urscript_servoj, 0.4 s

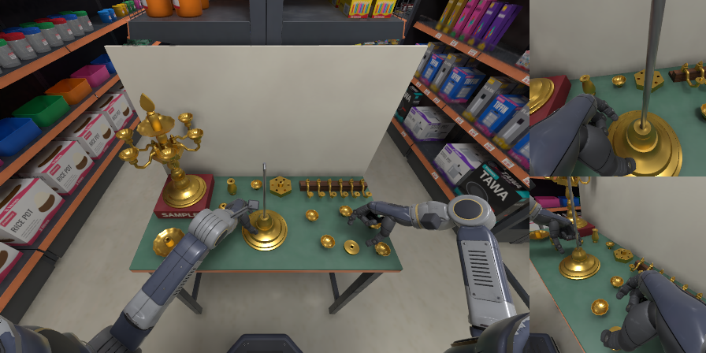R joints 85 37 -66 96 80 -89 -23, 407 -272 129, -20 45 -87, 88 47 4, 36, tips 15 12 125, 16 81 125, 6 44 73, -10 40 65, -21 39 59. L joints 51 19 -83 106 6 -66 63, 477 39 74, 8 -47 -88, -97 -25 4, 44, tips 15 -6 125, 14 -86 126, 6 -44 69, -10 -42 60, -22 -40 54. Torso joints 591. Base. Head 0 47. Camera 112 -1 672, 68 0 -73, 0 -100 0
servoj([1.4907, 0.6483, -1.1596, 1.6687, 1.4008, -1.5543, -0.3996]) # right
rq_move(160) # right
set_thumb([0.015, 0.012, 0.125]) # right
set_index([0.016, 0.081, 0.125]) # right
set_middle([0.006, 0.044, 0.073]) # right
set_ring([-0.010, 0.040, 0.065]) # right
set_little([-0.021, 0.039, 0.059]) # right
servoj([0.8909, 0.3351, -1.4418, 1.8449, 0.1130, -1.1484, 1.0916]) # left
rq_move(137) # left
set_thumb([0.015, -0.006, 0.125]) # left
set_index([0.014, -0.086, 0.126]) # left
set_middle([0.006, -0.044, 0.069]) # left
set_ring([-0.010, -0.042, 0.060]) # left
set_little([-0.022, -0.040, 0.054]) # left
set_torso([0.591])
set_base([0.000, 0.000, 0.0000])
set_head([-0.0012, 0.8187])

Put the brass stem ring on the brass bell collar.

servoj([1.4755, 0.6011, -1.2212, 1.4651, 1.3304, -1.4692, -0.5983]) # right
rq_move(130) # right
set_thumb([0.015, 0.005, 0.125]) # right
set_index([0.015, 0.089, 0.126]) # right
set_middle([0.006, 0.044, 0.075]) # right
set_ring([-0.010, 0.040, 0.067]) # right
set_little([-0.021, 0.039, 0.060]) # right
servoj([1.2327, 0.5005, -1.4535, 2.0292, 0.6482, -1.2157, 0.6761]) # left
rq_move(144) # left
set_thumb([0.015, -0.008, 0.125]) # left
set_index([0.014, -0.087, 0.125]) # left
set_middle([0.006, -0.043, 0.074]) # left
set_ring([-0.010, -0.041, 0.065]) # left
set_little([-0.022, -0.039, 0.059]) # left
set_base([0.000, 0.000, -0.0002])
